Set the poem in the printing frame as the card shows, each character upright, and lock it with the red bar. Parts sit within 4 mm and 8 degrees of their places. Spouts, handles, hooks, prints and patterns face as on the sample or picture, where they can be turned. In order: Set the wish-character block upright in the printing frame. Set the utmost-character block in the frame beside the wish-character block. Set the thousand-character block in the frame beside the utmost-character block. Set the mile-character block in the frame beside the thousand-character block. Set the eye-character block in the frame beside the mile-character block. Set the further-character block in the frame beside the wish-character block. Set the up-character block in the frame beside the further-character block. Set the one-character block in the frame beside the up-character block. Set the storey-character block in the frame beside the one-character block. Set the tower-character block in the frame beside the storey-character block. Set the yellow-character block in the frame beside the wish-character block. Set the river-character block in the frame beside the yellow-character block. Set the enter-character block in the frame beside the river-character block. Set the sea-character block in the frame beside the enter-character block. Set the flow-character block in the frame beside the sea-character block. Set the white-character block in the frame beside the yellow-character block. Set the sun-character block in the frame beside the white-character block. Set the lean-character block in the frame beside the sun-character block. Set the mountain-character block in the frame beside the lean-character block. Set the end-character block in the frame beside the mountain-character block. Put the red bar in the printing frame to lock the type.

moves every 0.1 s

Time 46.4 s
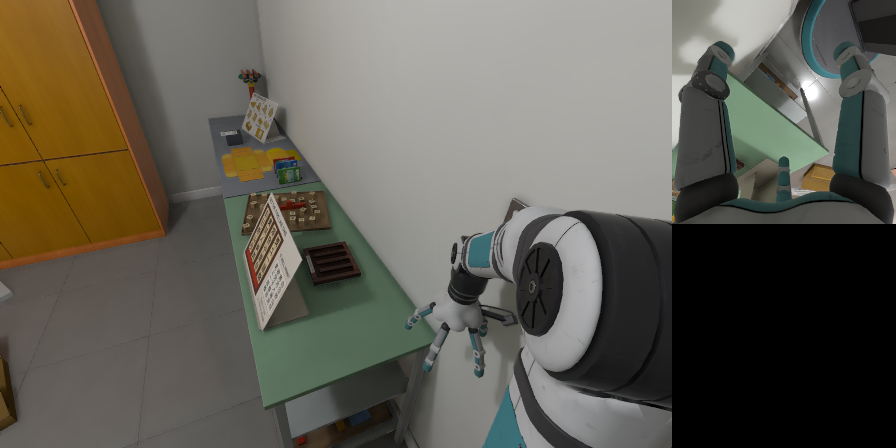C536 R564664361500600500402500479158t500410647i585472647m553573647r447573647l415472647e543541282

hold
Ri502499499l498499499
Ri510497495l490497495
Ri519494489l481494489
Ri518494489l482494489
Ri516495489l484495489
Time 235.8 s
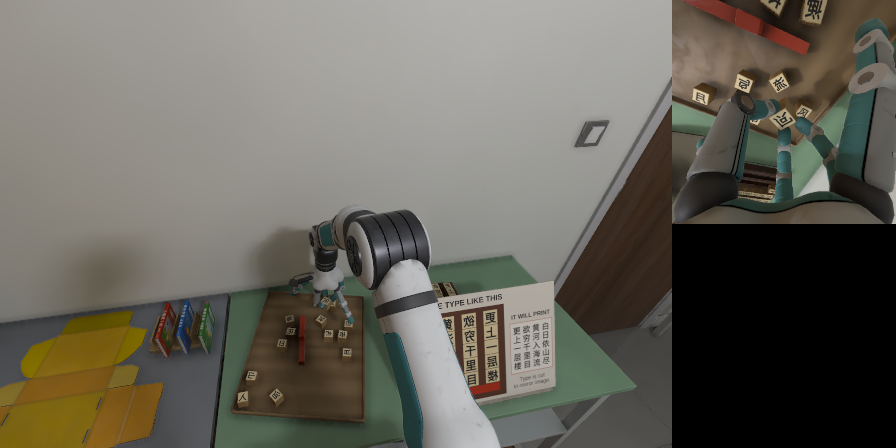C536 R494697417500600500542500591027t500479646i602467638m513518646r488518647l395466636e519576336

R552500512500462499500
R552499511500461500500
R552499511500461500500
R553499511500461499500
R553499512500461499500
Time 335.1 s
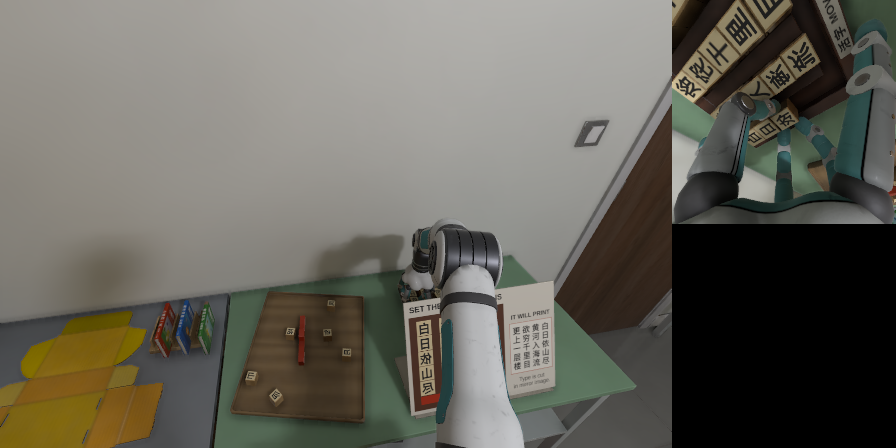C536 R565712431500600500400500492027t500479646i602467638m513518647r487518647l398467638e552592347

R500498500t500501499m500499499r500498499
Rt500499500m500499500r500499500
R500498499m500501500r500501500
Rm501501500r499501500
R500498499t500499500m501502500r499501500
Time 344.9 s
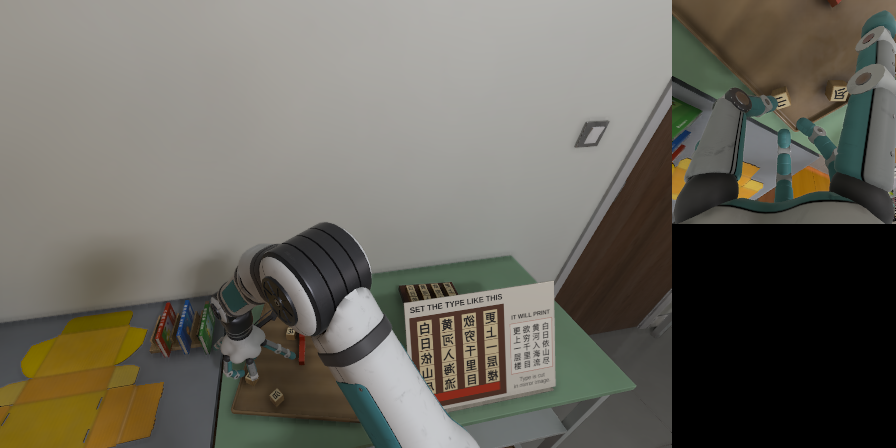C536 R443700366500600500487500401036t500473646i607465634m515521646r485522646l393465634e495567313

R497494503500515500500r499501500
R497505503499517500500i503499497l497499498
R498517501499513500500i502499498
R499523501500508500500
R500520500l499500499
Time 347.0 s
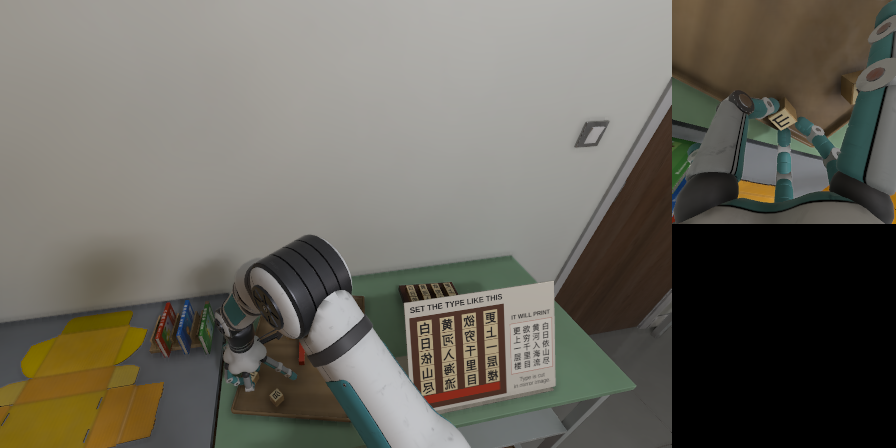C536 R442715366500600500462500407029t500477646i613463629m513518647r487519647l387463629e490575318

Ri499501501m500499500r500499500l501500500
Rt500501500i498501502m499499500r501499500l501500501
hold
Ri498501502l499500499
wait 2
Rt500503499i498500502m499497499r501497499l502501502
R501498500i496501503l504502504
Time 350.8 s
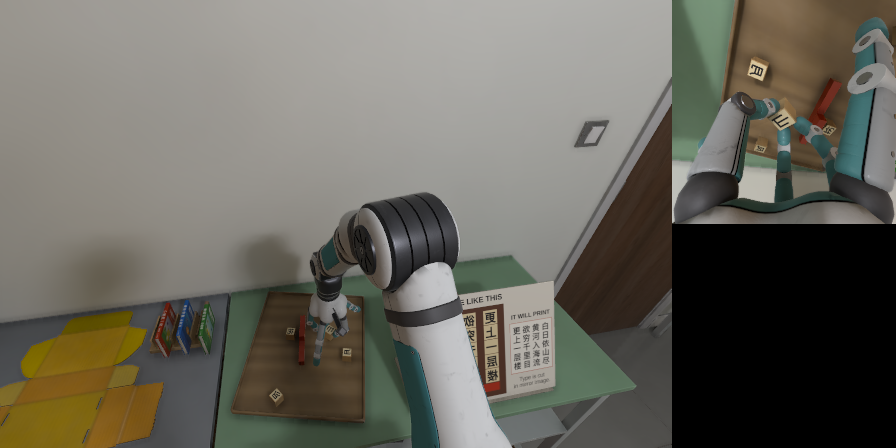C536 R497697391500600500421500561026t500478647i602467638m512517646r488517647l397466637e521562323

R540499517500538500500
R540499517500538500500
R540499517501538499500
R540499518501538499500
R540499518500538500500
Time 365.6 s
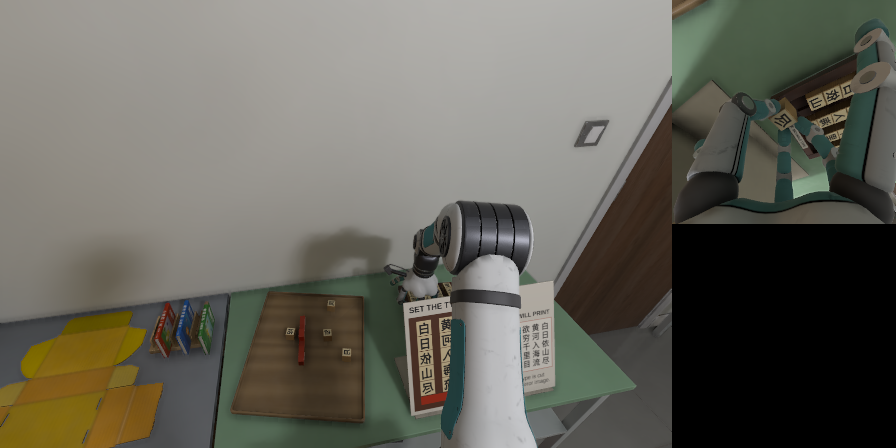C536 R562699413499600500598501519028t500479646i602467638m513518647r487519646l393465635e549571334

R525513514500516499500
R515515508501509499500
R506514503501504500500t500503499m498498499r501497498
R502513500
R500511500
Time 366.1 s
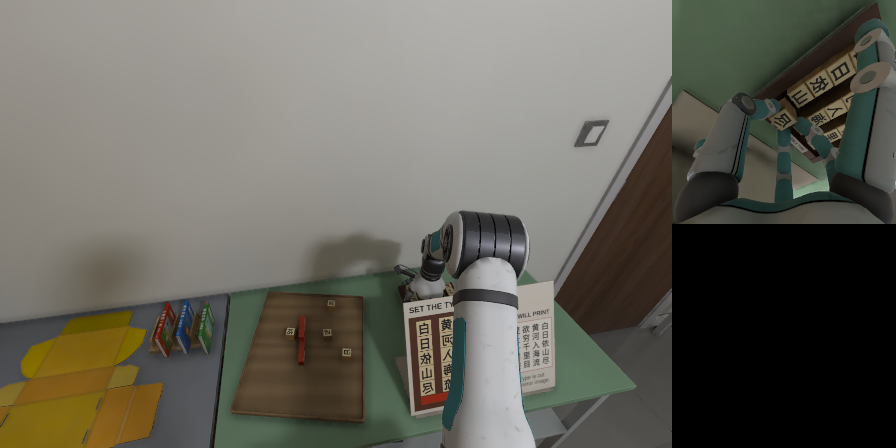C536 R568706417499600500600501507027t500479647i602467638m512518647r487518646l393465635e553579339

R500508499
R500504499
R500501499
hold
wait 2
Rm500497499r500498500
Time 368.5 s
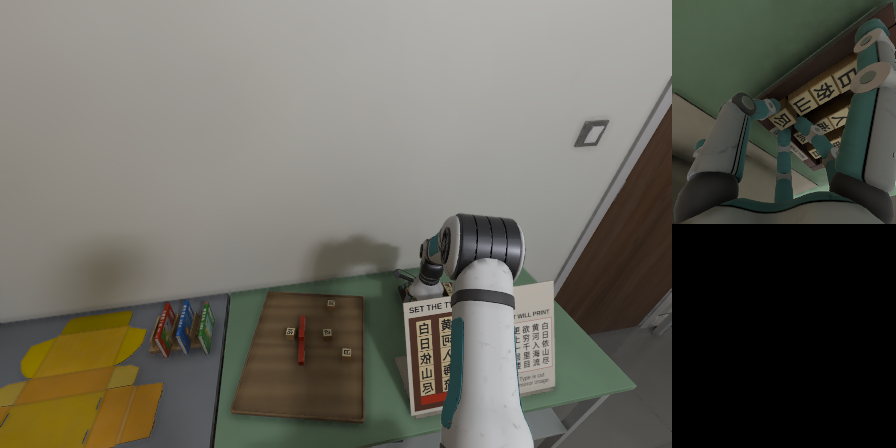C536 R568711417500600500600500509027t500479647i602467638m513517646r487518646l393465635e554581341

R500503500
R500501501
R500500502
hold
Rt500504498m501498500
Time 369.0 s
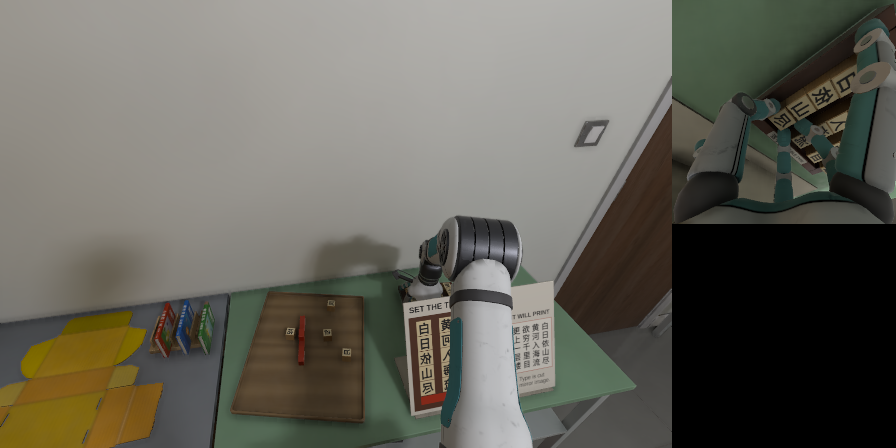C536 R568712418500600500600500509027t500479647i602467638m512517646r487518646l393465635e554582342

hold
hold
Rt500502499m500499499r500499499
Rt500499500m500500499r500499500
R500498500r500501500
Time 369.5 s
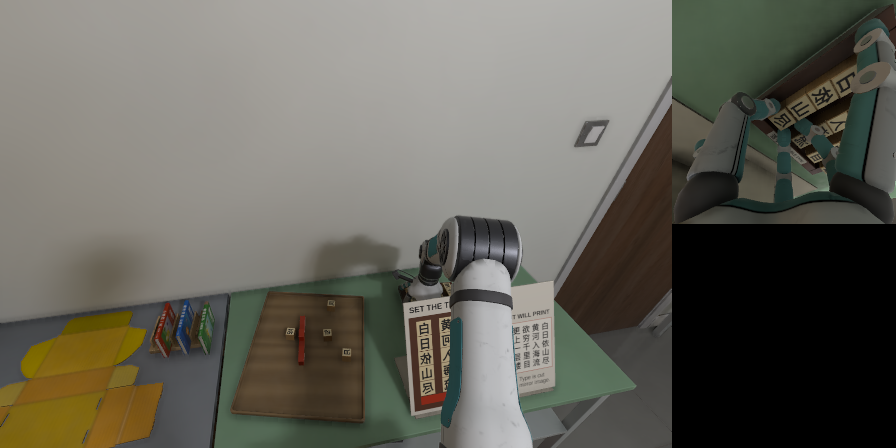C536 R568712418500600500600500509028t500478647i602467638m513517646r487518646l393465635e554582342

Rt500499500m501501500r499501500
R500498499t500499500m501501500
R500497499t500499500m501502500r498502500
R500491499t500499500
R499485499t500501500i503499498m500500501r501499500l499500499
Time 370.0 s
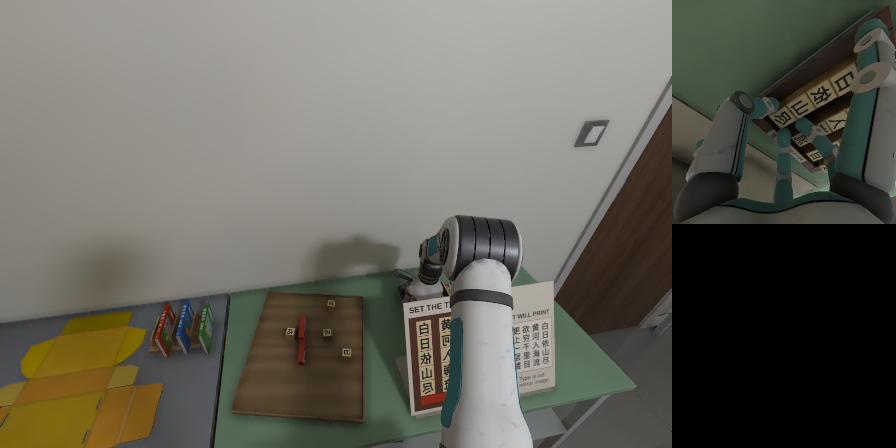C536 R567711418500600500600501509032t500476647i602467638m514519646r486520646l393465635e553582341

R495479497i507498495l496499497
R488475495i508497494m500499500l495498496
R477474494i507497494l495498496
R465476492i505498496
R454482488
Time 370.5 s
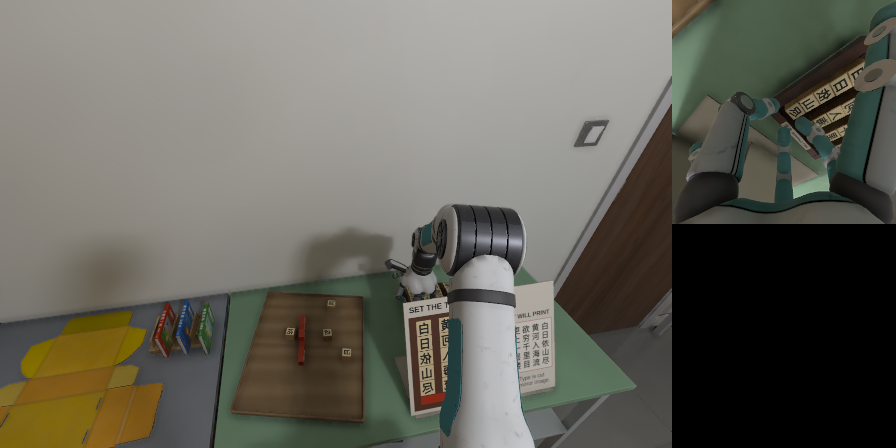C536 R560700416500600500600500509029t500477647i610464631m514519646r487518646l389464631e548573336

R445488486
R440494485l499500499
R438498484500500500500
R438499484
R438499484
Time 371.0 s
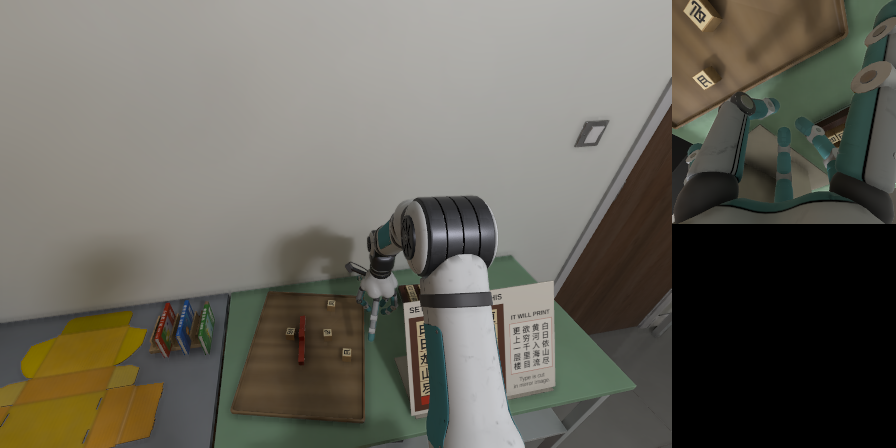C536 R530696409500600500600499509029t500477647i612463630m514519646r487518646l388464629e534566330

R438499485
R438500484
R439500485
R440501485
R444505486
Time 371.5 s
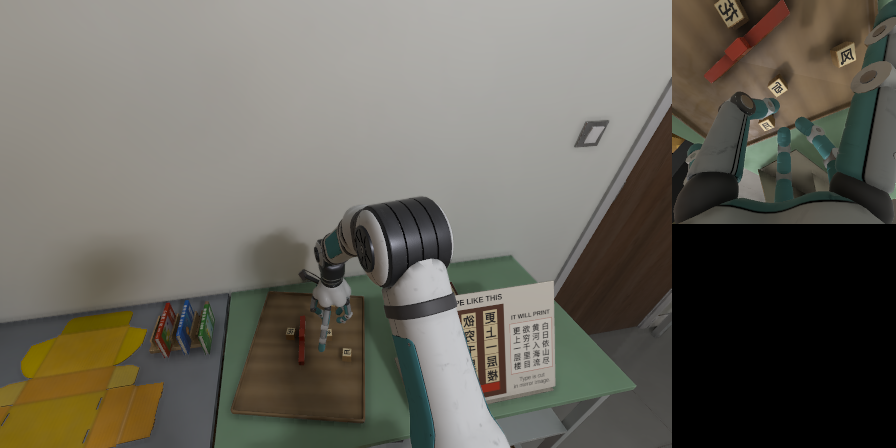C536 R494696400501600500600499509029t500477647i612463630m514519646r487518646l387464629e519566327

R450508487
R462511490
R473513493
R485512496
R494510497
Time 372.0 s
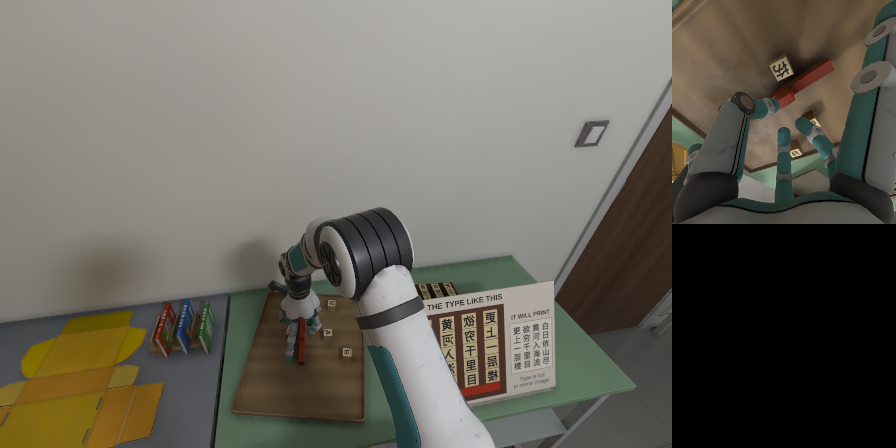C536 R475702395501600500600499509029t500477647i612463630m514519646r487518646l387464629e509571328

R499506499
R501503499
hold
hold
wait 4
R502499499
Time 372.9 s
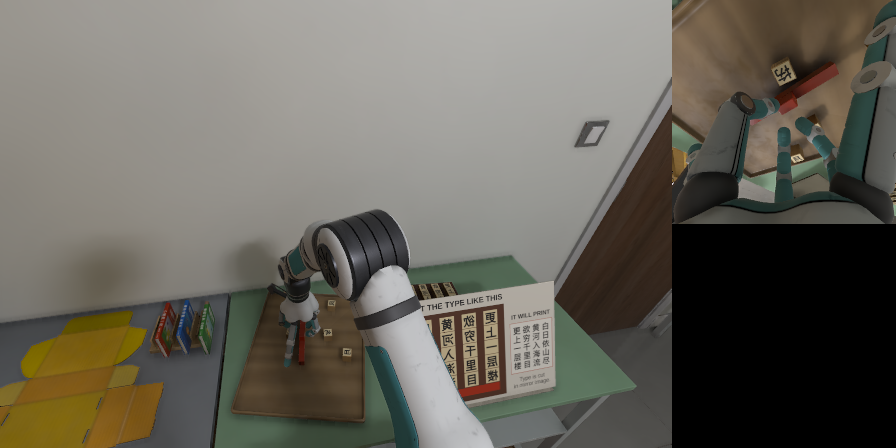C536 R474704395500600500600500509029t500477647i612463630m514519646r487518646l387464629e509572328

hold
hold
hold
R500497500
R499496501500501500500
R498497501500502500500
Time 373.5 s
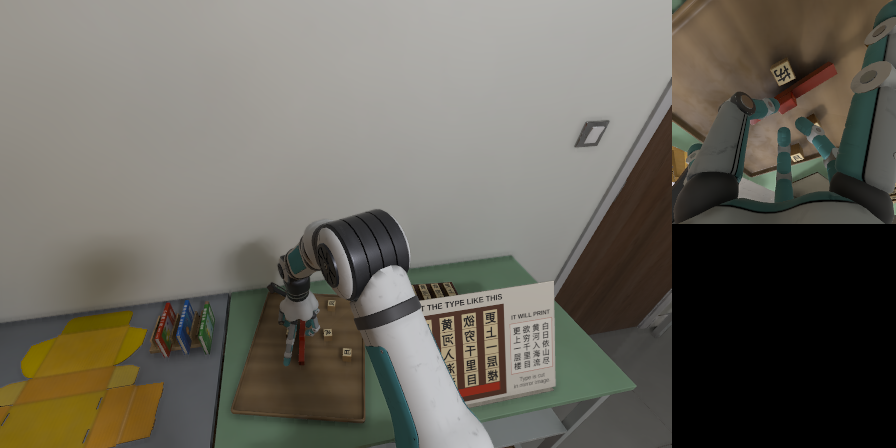C536 R474704396500600500600500508029t500477647i612463630m514519646r487518646l387464629e509572328

R498499501
R499500501
R500501500
R501500499
hold
hold
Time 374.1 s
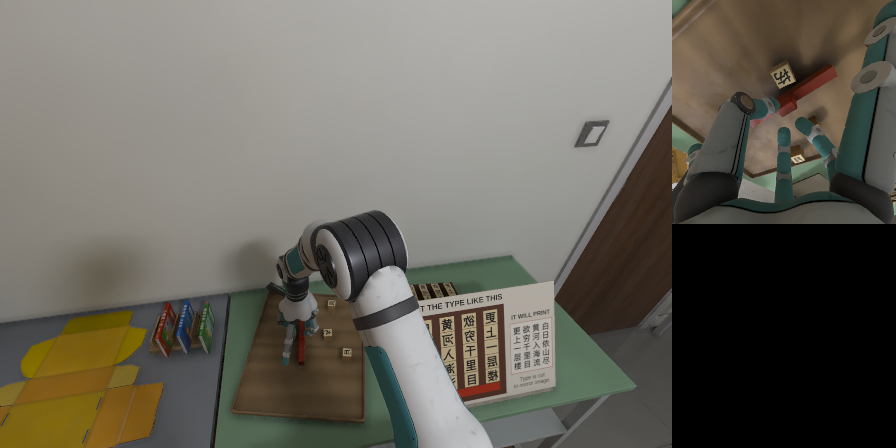C536 R473704396500600500600500507029t500477647i612463630m514519646r487518646l387464629e508573329

hold
hold
R501499500500501500500
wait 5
R502502500
R503505501
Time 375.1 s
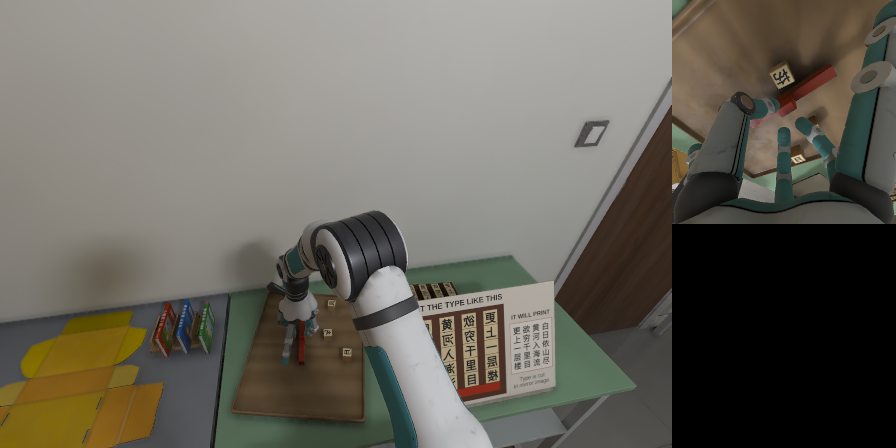C536 R473705396500600500600500506029t500477647i612463630m514519646r487518646l387464629e508573329

R503509501
R503510501
R502510500
R501508500t500503499m499499500
R501505499t500506499m497497500r502497500
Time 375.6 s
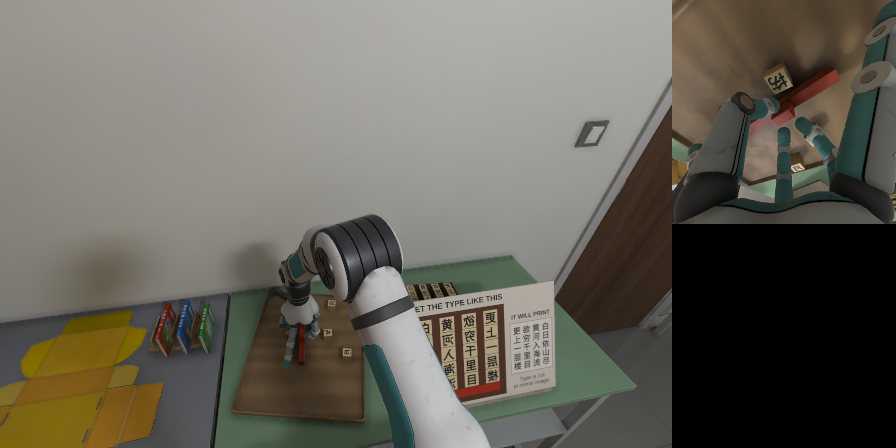C536 R474710397500600500600500506029t500478647i612463630m514518646r487518646l387464629e507576331

R501502499t500505500
Rt500504500m497496500r502497500
Rt500504500m497496500r502497500
Rt500503500m497496500r502497500
Rt500499500r502497500
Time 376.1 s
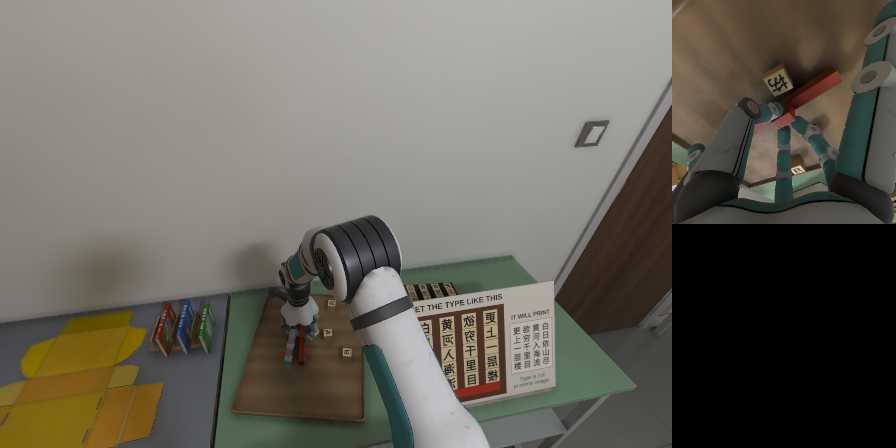C536 R474711397500600500600500506018t500484647i612463630m510514647r489515646l387464629e507577332

Rt500502499m499498499r500499500
Rt500506497i498501502m498497497r501498498l504501503
Ri496502504m499497498l506502505
Ri494502505l506502505
Rt500506497i494502505m498495498r502496498l506502505
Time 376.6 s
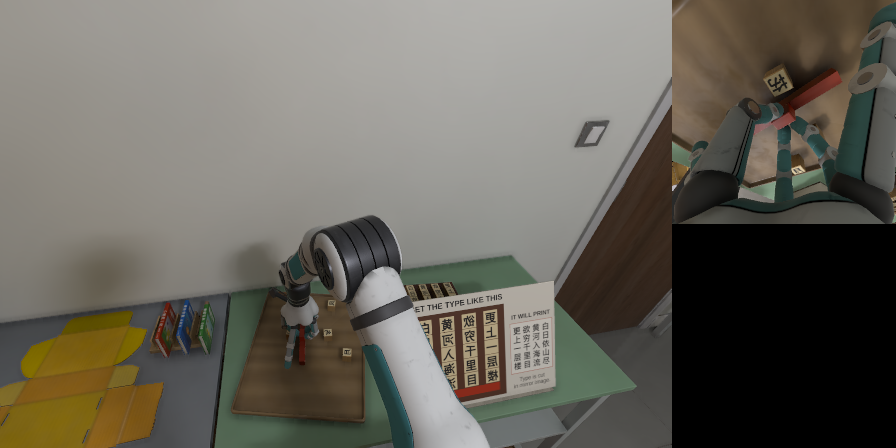C536 R474711397500600500600500506016t500485646i609465633m509514646r490514646l392465633e507577332

Ri495502504m498494497l506502505
Rt500506497i494502505l506502504
R501497499i494502505l506502504
R501494499t500507497i494502504l507502504
R501488499i498500502l507502504
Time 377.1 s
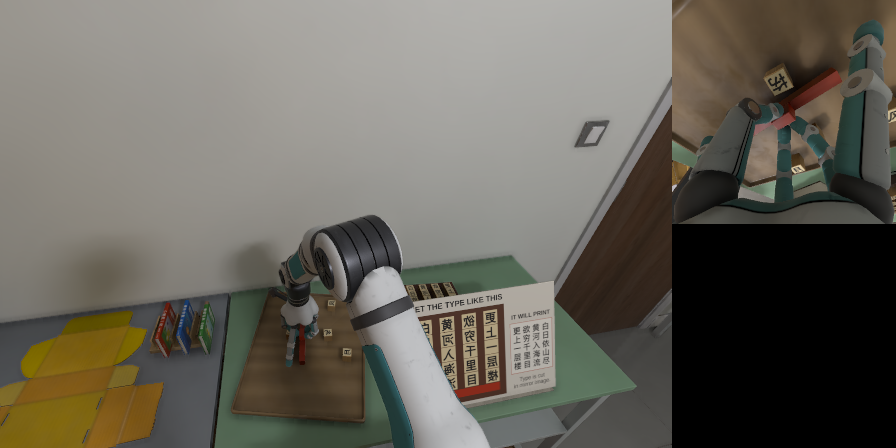C536 R474710397500600500600500506015t500485646i600468640m509513646r490514646l401468640e508576331

R501483499l507502504
R501480499i497501502l506502503
R502480499l505502503
R501483500
R501488500
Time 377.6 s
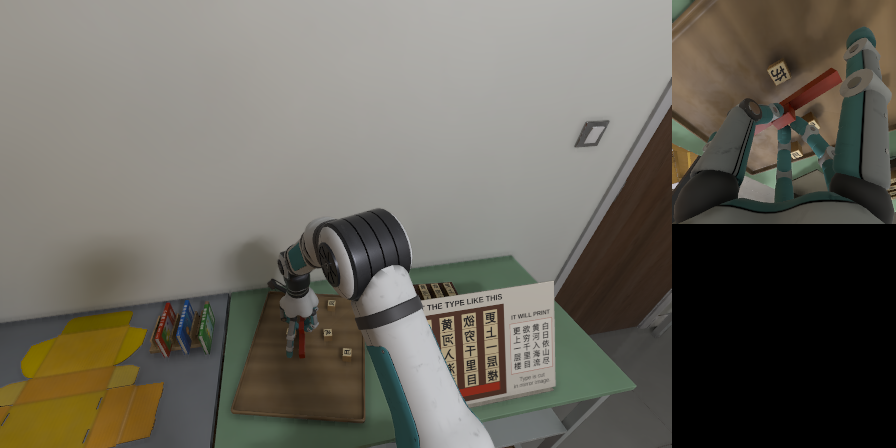C536 R474702397500600500600500506015t500486647i597469642m509513646r490514646l409471644e509571328

R501493500
hold
hold
R501499499
R501499499500499501500t500510494i501500499m497492496r502493497l499499499
R503498499t500518489i503499498m493486492r507487493l496498498
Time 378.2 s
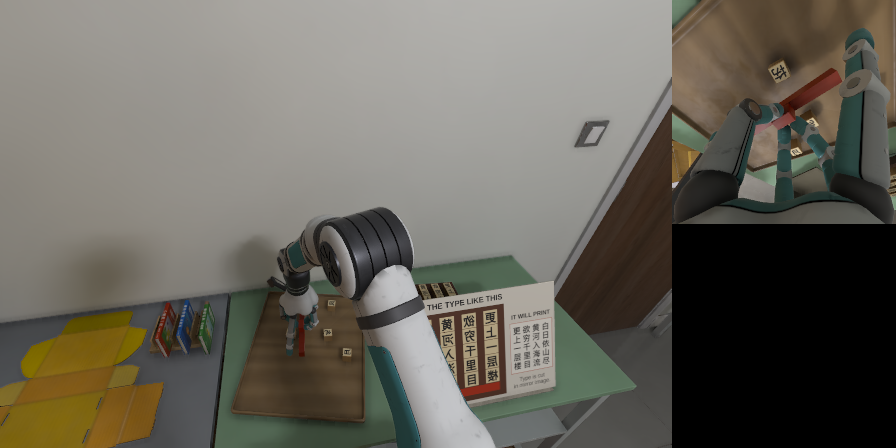C536 R474700397500600500600500507015t500486647i596469642m509513646r490514646l410471645e510570327

R506496500500498500500t500526481i502499499m488480485r511481487
R515491501500494500500t500527480i499500500m488479484r512481486l499500500
R526488503500490500500i499500500m489479485r511481486l502501501
R540486505500485500500
R551486507500479500500i497501501r509481487l502501501
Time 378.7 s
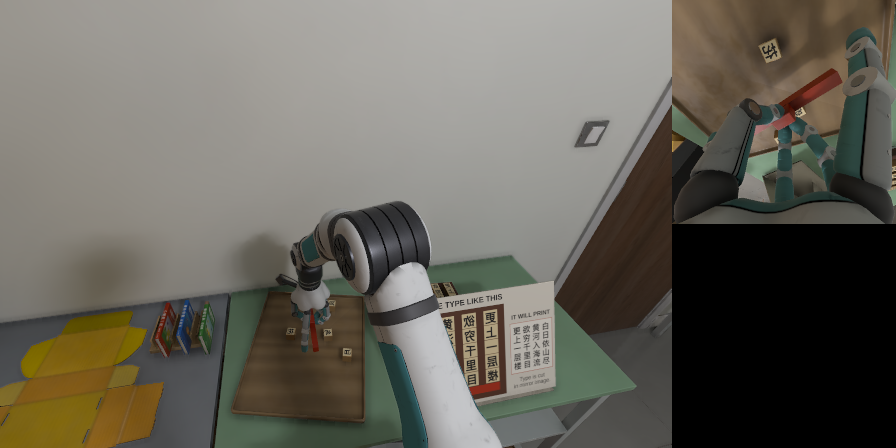C536 R485695398500600500598500521012t500487646i596469642m507513646r492513645l409470644e515567326

R561490507500475500500i495502502l502501501
R567494508500473500500
R570497509500472499500i495501502
R570499509500471499500
R570500509500471499500
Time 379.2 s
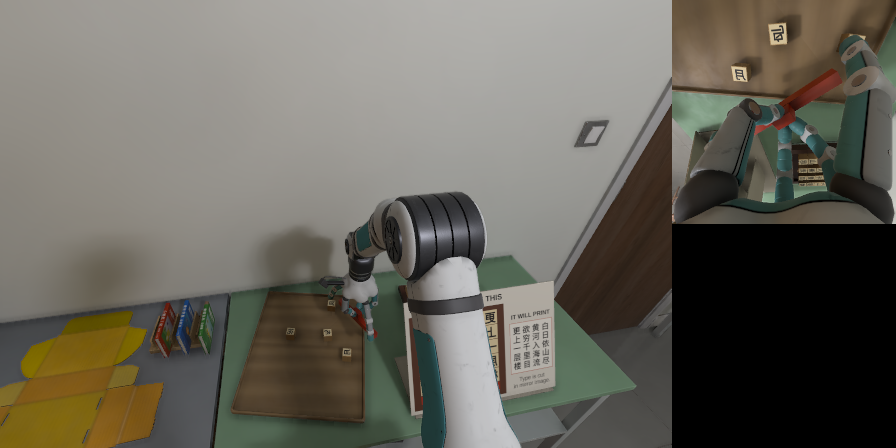C536 R519693403500600500576501565012t500487646i590470644m507513646r492513645l410471645e531563327

R570499509501471500500m491478485r508480487
R570499509501471500500
R569499509500472499500
R569500509500472499500
R568500509500472499500
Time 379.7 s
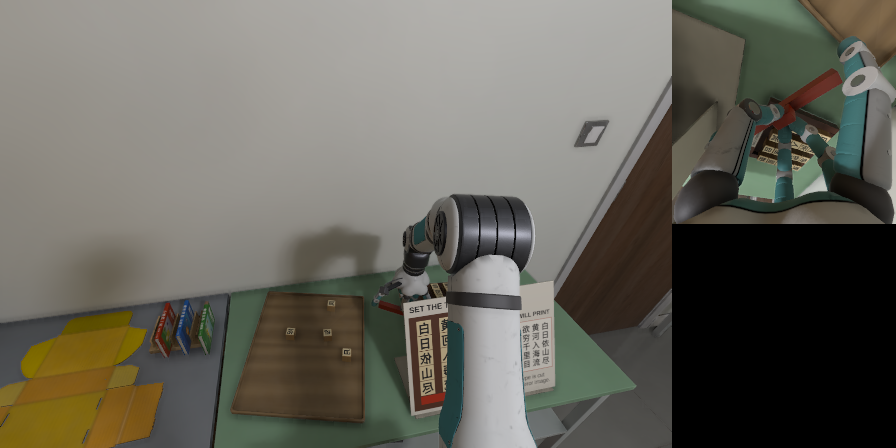C536 R556693409499600500533500594012t500487646i589471645m508512646r492513645l410471645e547566330

R563502508500473499500
R556504507501476499500
R544507505501482499500
R531508503500487499500m492478485r507480487
R517509502500492499500
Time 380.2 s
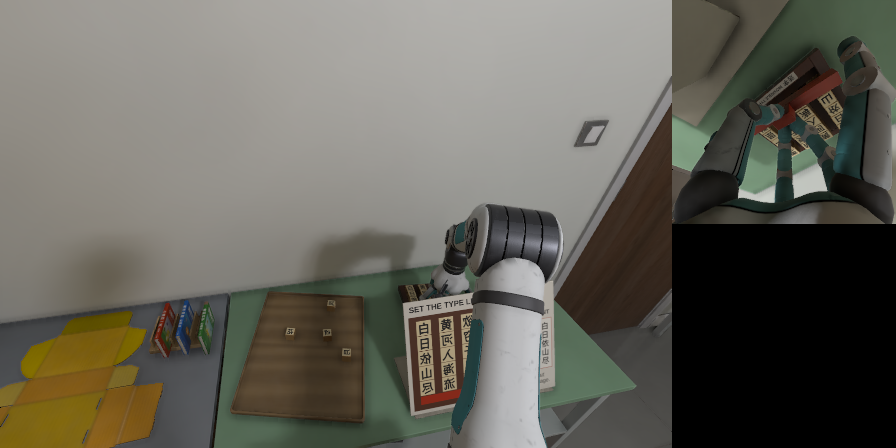C536 R582696412499600500495500600012t500487646i589471645m508512646r492512645l410471645e559573333

R508509501
R502507500500499500500
R500505499
hold
R499500499
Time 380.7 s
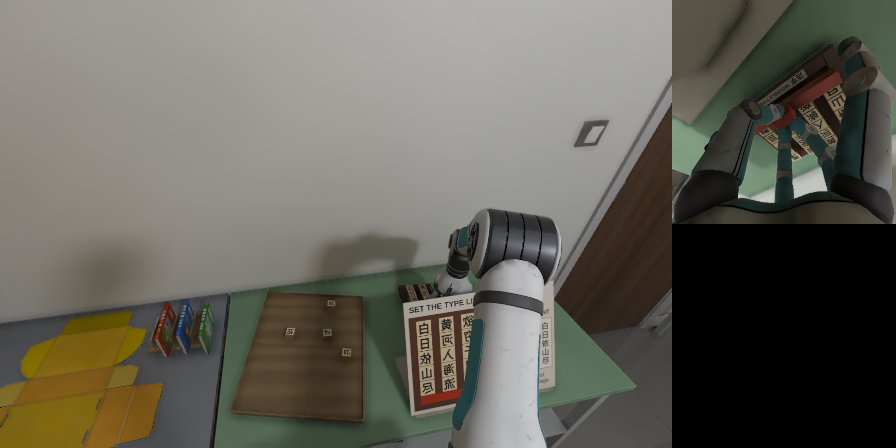C536 R585700413500600499492500600012t500487646i589471645m508512646r492512645l410471645e561576335

Rr506479487
hold
R500499499
Rm493477485
hold
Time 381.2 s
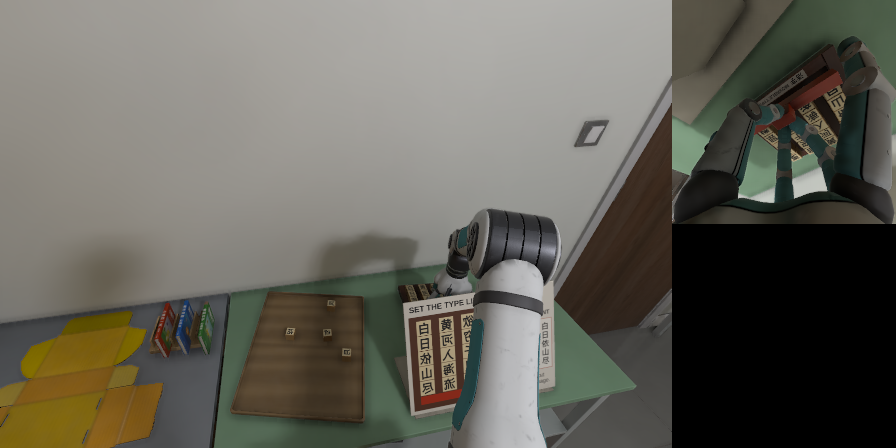C536 R584700413500600500492500600012t500487646i589471645m508512645r492512645l410471645e560576335

hold
R499499499
hold
R499499499m493477486r505480488
hold
hold
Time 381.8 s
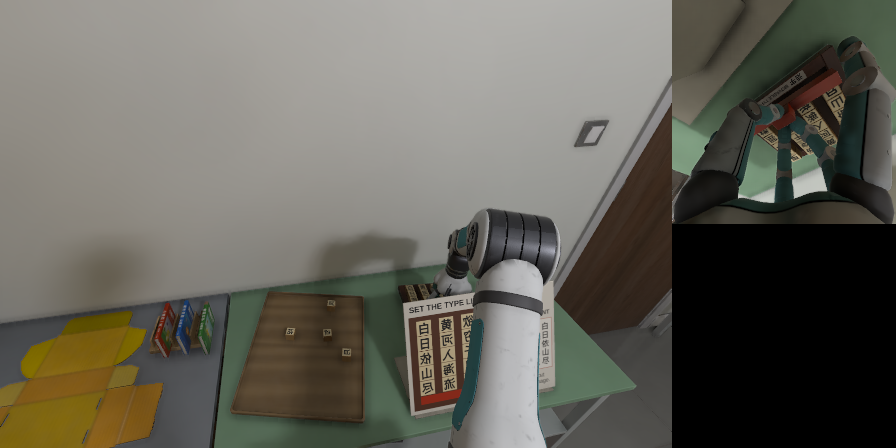C536 R584700413500600500492500600012t500487646i589471645m508512646r492512645l410471645e560576335

hold
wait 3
R500500500501499500500
R500502500
R500503499t500527480m494477486r504480488
R500505499
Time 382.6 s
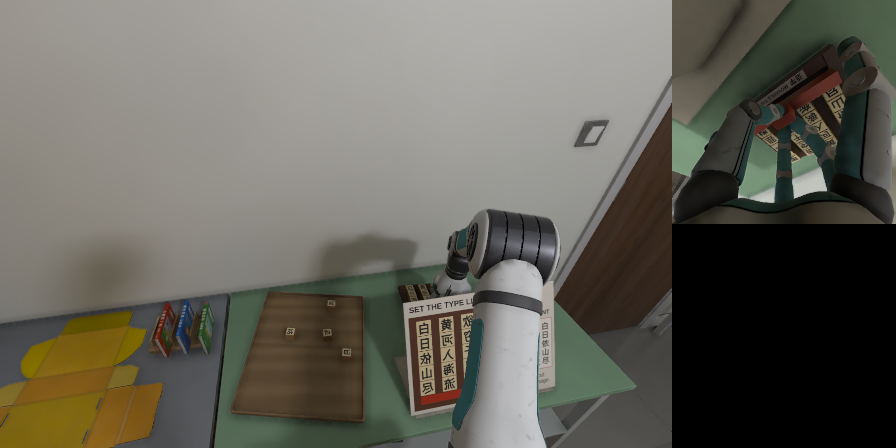C536 R584701413500600500491500600012t500487646i589471645m508512646r492512645l410471645e561576335

R500506499
R500507499
R500506499
R500503500
R499501501
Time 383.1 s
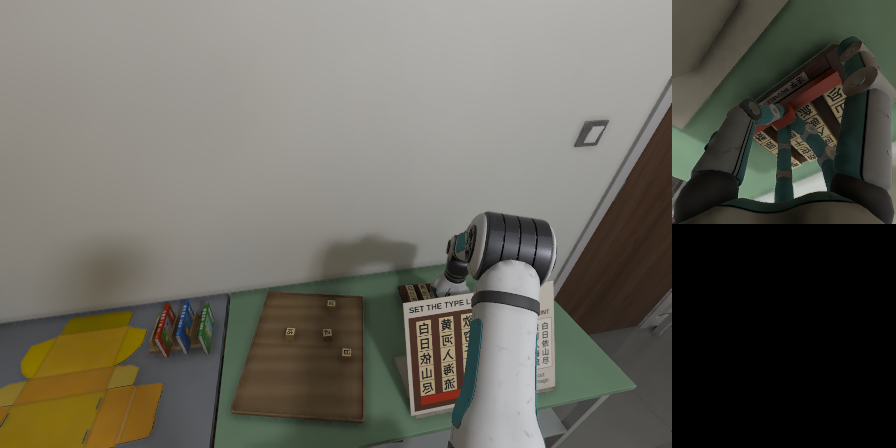C536 R584705413500600500491500600012t500487646i589471645m508512646r492512645l410471645e561578337

R499500501
R499500501m495477486r503480489
R500499501
hold
hold
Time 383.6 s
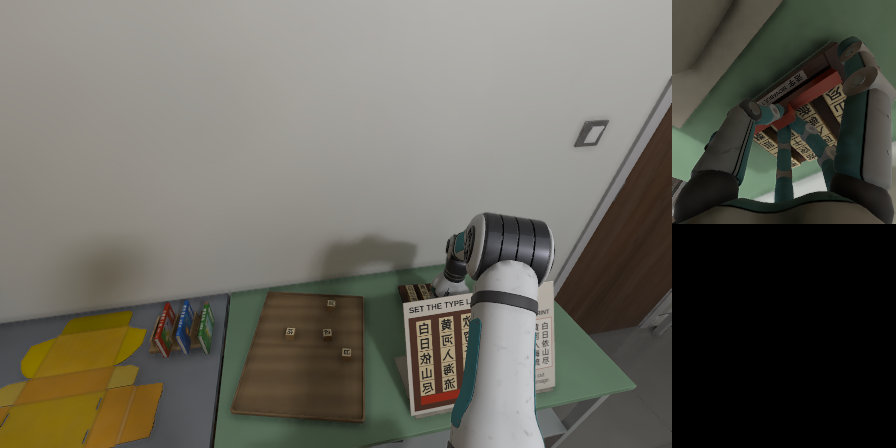C536 R584705414500600500491500600012t500486646i589471645m508512646r492512645l410471645e561579337

hold
R500500499
hold
R500500499
R500500499
hold
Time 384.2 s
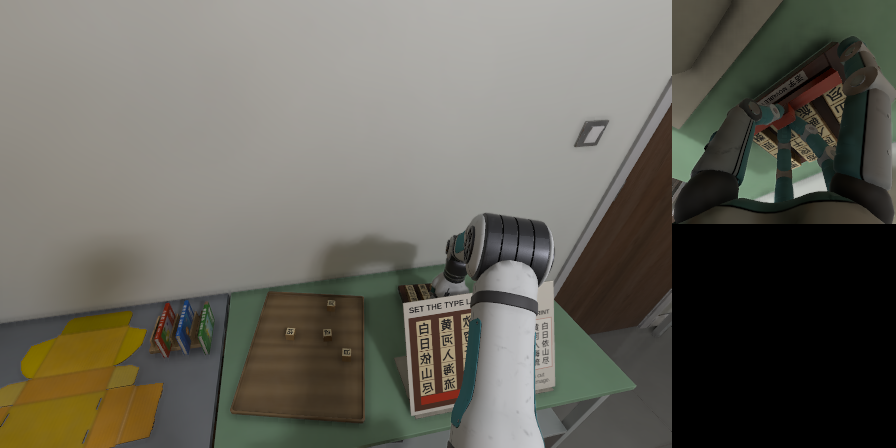C536 R584706414500600500491500600012t500486646i589471645m508512646r492512645l410471645e561579338

R500500499
Rt500527479m496477486r502480489
hold
hold
R499501499
R499503499
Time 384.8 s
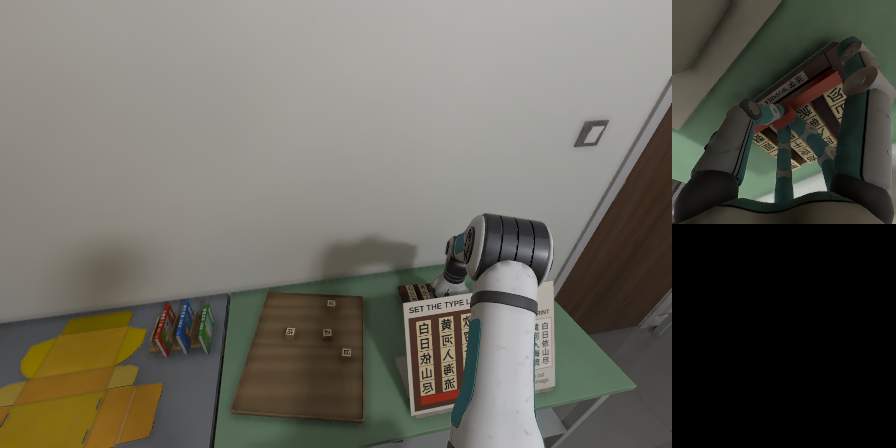C536 R584706414500600500491500600012t500486646i589471645m508512646r491512645l410471645e561579338

R500504499
R500504499
R500506499
R500508499
R500509498
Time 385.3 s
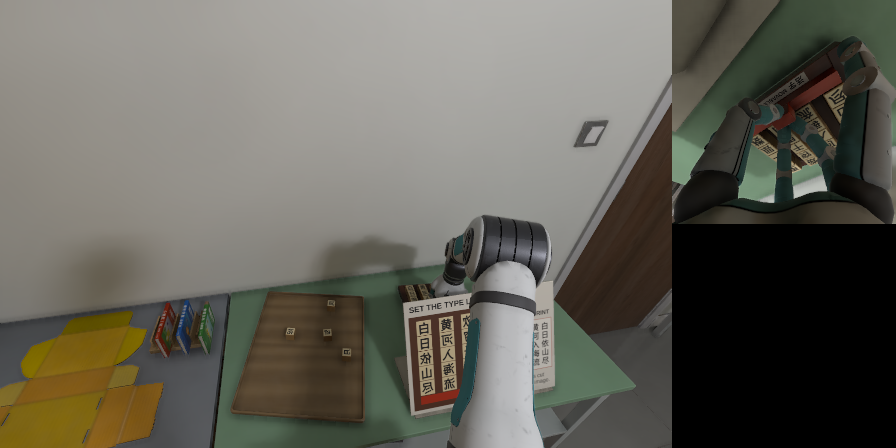C536 R584708415500600501491499600012t500486645i589471645m508512645r492512645l410471645e561580339

R500510498
R500511498m497477487r501480490
R499512498
Rt500526482m487481485r513482486
R499511498499500500500
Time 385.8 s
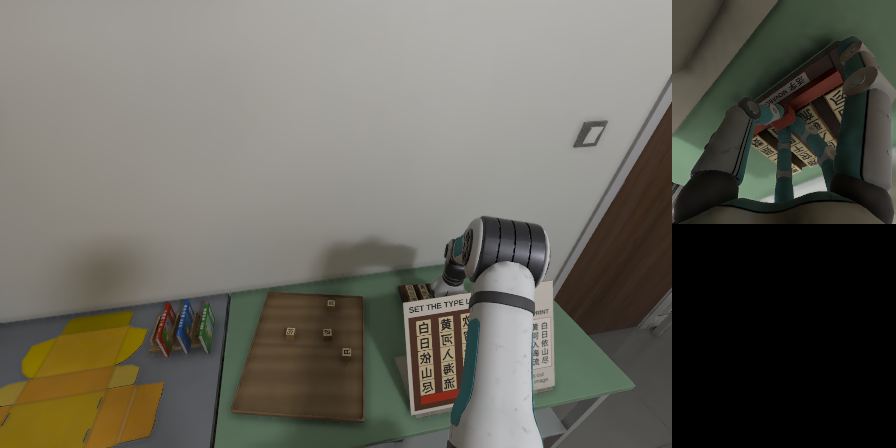C536 R584709415500600501491499600012t500486645i589471645m507512645r492512645l410471645e562581340

hold
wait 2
R500507498
R499505498
R499503498
R499501498t500520488m491485490r508486491
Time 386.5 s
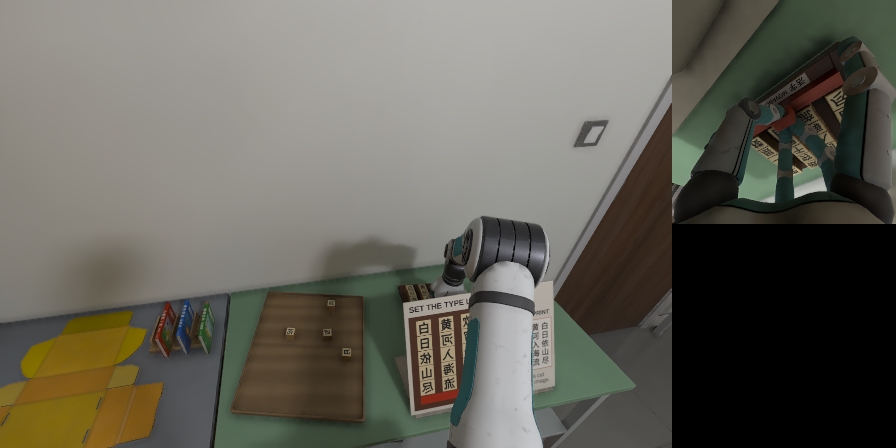C536 R584709415500600500491500600011t500487645i589471645m506512645r494512644l410471645e561581339

R499500498t500507496m497495497r503495497
R500499498t500500499m500500499r500500499
Rt500499500m501500500r500500499
Rm500500499r500500499
Rt500500499m500500499
Rt500497500i502500499m502502500r498502500l498499499
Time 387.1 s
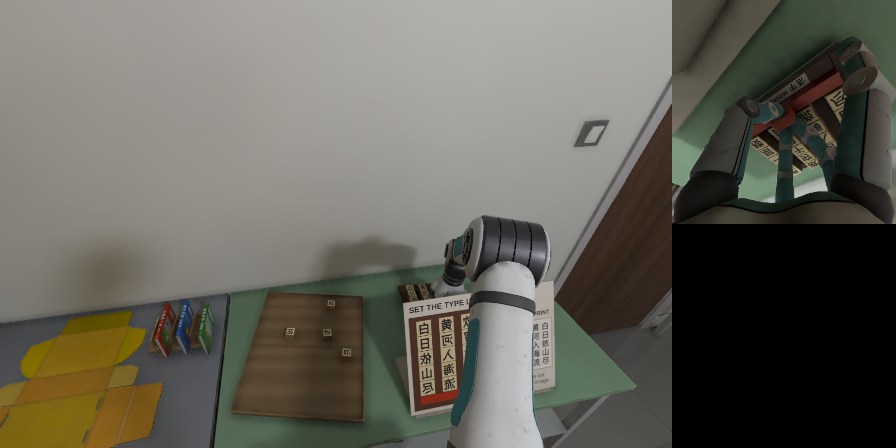C536 R584709414500600500491500600016t500484646i589471645m507515645r493515645l410471645e561581339

Rt500496499m503502500
Rt500497500m503502500r498502500
Rt500499500m501501500
Ri504498498m501501500l496499498
Rt500499501i513496493m502501501r498500501l488496492
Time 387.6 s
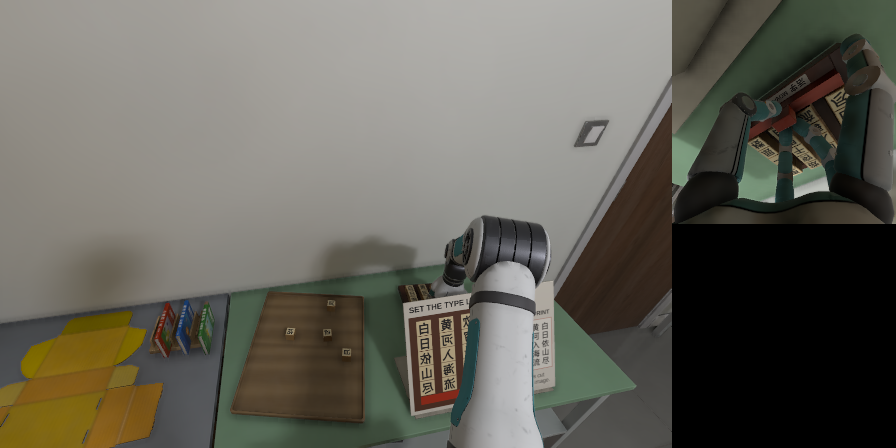C536 R584709414500600500491500600022t500481645i591470643m510517645r491517645l408470644e561581339

R499497500t500498501i514496492r497500501l487496492
R499493500t500498501i512496492m502501501r497501502l487496491
R500489499t500496501i511497492m503502501r497502501l490497493
R500483499t500493501i508497493m505505501r496505501l492497493
R500478500t500491500m506507500r494507500
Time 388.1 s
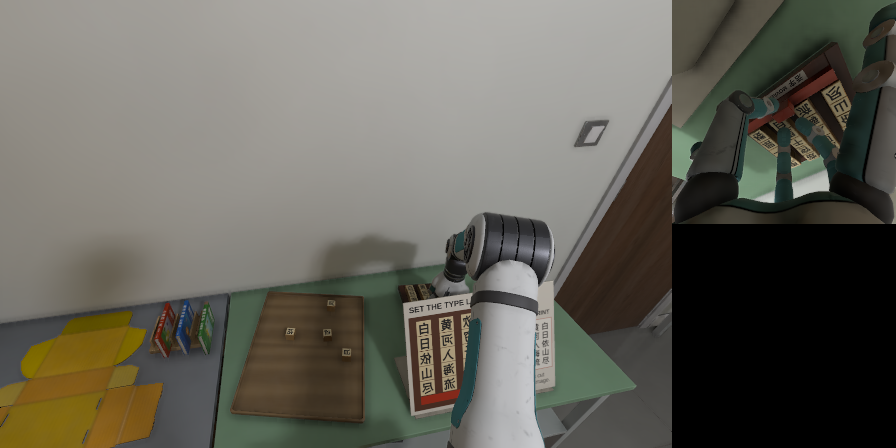C536 R584703414500600500491500600034t500475647i611464631m514520647r486520646l390464632e561579337

R500474502t500489500i503499497m507509500r493509500l498499498
R499472503t500489500m507509500r493510500l496499496
R499471505m505507500l496499496
R499471507
R499473508l496499496
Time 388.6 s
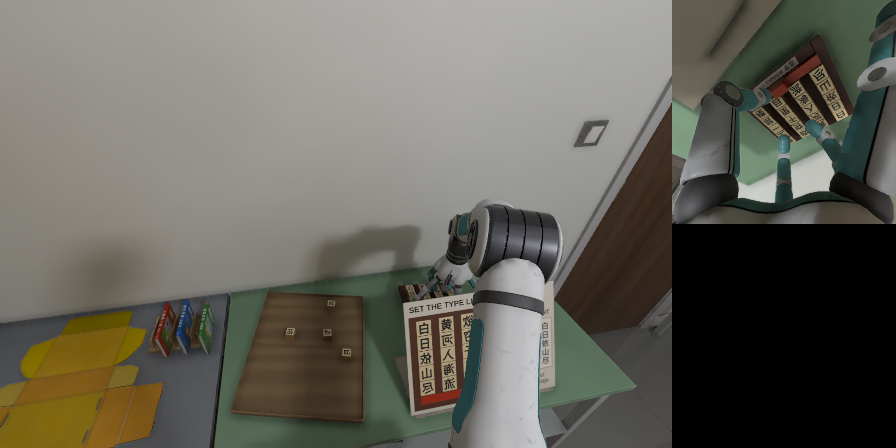C536 R584689417500600500491500600059t500462647i613463629m522530646r478530646l390464632e559573334

R499476508l496499496
R500481506
R500487504
R500492502
R500496501
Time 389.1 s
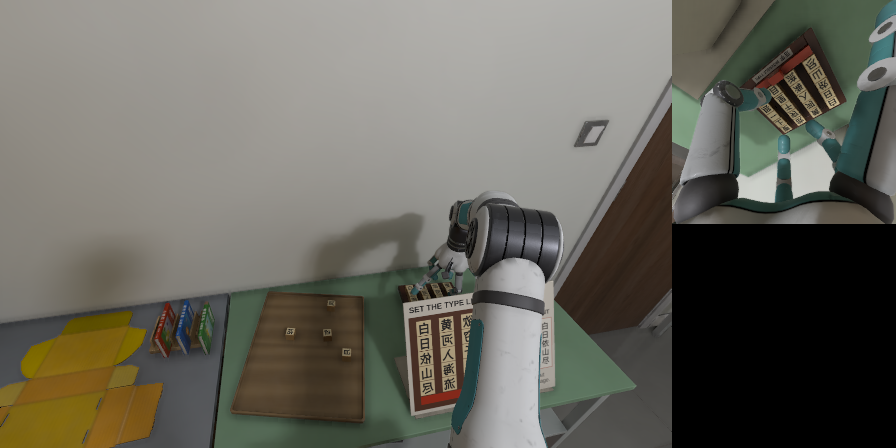C536 R584682420500600500491500600059t500462647i613463629m522531646r478531646l390464632e558572333

hold
hold
hold
hold
hold
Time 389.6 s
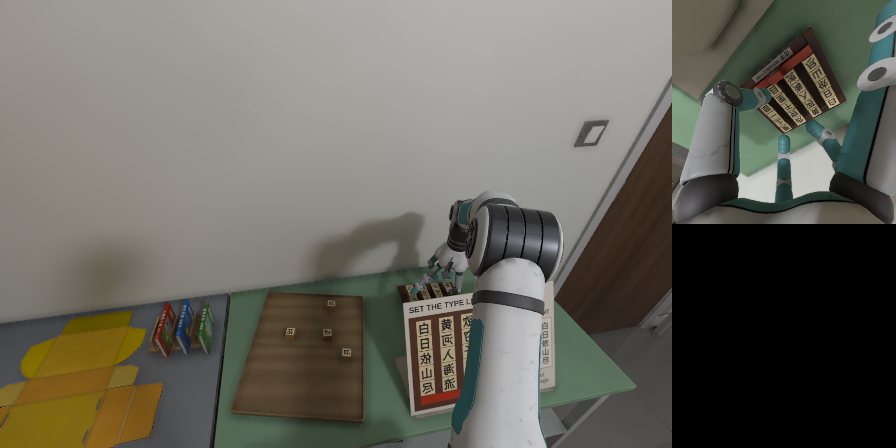C536 R584682420500600500491500600059t500462647i613463629m522531646r478531646l390464632e558572333

hold
hold
hold
hold
hold
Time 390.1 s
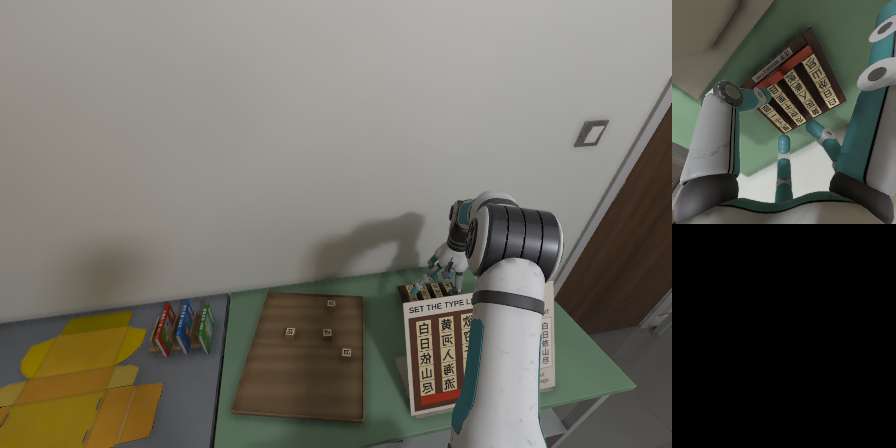C536 R584682420500600500491500600059t500462647i613463629m522531646r478531646l390464632e558572333

done
